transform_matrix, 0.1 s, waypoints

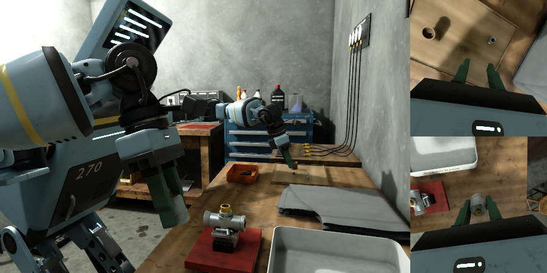R 566 -322 200, 32 -5 -94, 17 -98 12, 34. L 629 445 70, 34 11 -93, 34 -94 1, 40. Base. Camera 760 -640 376, -40 90 -18, 91 40 -3
right matrix: 0.930 0.172 0.323 0.566 0.200 -0.978 -0.055 -0.322 0.307 0.116 -0.945 0.200; gripper: 0.034
left matrix: 0.877 0.337 0.342 0.629 0.320 -0.941 0.108 0.445 0.358 0.014 -0.934 0.070; gripper: 0.040
base: 0.000 0.000 0.000

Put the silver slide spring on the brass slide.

right matrix: 0.929 0.184 0.320 0.567 0.212 -0.976 -0.054 -0.322 0.302 0.118 -0.946 0.200; gripper: 0.024
left matrix: 0.877 0.338 0.341 0.667 0.320 -0.941 0.110 0.444 0.358 0.013 -0.933 0.071
